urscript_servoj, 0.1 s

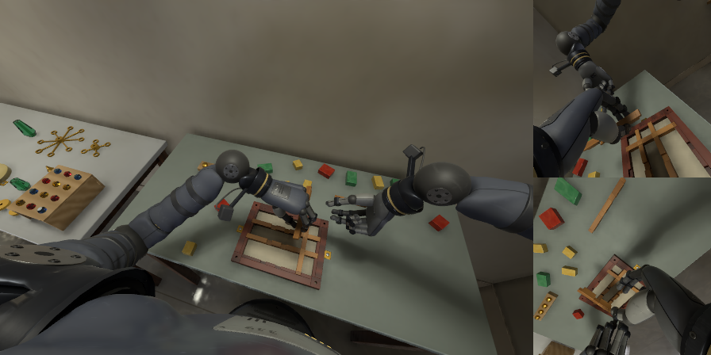R joints 83 55 -97 125 -91 58 -21, 405 -73 175, 0 89 -45, -1 -45 -89, 35, tips 15 22 124, 24 71 125, 6 72 126, -10 40 66, -21 39 60. L joints 20 29 -34 123 79 -72 -37, 352 2 152, -4 -37 -93, 2 93 -37, 9, tips 15 -34 124, 24 -57 125, 6 -58 125, -10 -43 56, -22 -41 51. Torso joints 780. Base. Camera 121 20 633, 58 17 -80, 28 -96 0
servoj([1.4538, 0.9582, -1.6952, 2.1904, -1.5885, 1.0036, -0.3736]) # right
rq_move(163) # right
set_thumb([0.015, 0.022, 0.124]) # right
set_index([0.024, 0.071, 0.125]) # right
set_middle([0.006, 0.072, 0.126]) # right
set_ring([-0.010, 0.040, 0.066]) # right
set_little([-0.021, 0.039, 0.060]) # right
servoj([0.3454, 0.5126, -0.5851, 2.1509, 1.3708, -1.2581, -0.6516]) # left
rq_move(232) # left
set_thumb([0.015, -0.034, 0.124]) # left
set_index([0.024, -0.057, 0.125]) # left
set_middle([0.006, -0.058, 0.125]) # left
set_ring([-0.010, -0.043, 0.056]) # left
set_little([-0.022, -0.041, 0.051]) # left
set_torso([0.780])
set_base([0.000, 0.000, 0.0000])

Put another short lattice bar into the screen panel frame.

servoj([1.5469, 0.8345, -1.7103, 2.1782, -1.6070, 1.2061, -0.2364]) # right
rq_move(164) # right
set_thumb([0.016, 0.022, 0.124]) # right
set_little([-0.022, 0.039, 0.059]) # right
servoj([0.3448, 0.5145, -0.5826, 2.1495, 1.3745, -1.2579, -0.6553]) # left
rq_move(255) # left
set_thumb([0.017, -0.054, 0.117]) # left
set_index([0.021, -0.048, 0.122]) # left
set_middle([0.006, -0.050, 0.121]) # left
set_ring([-0.010, -0.043, 0.055]) # left
set_little([-0.021, -0.041, 0.052]) # left
set_base([0.000, 0.000, -0.0003])
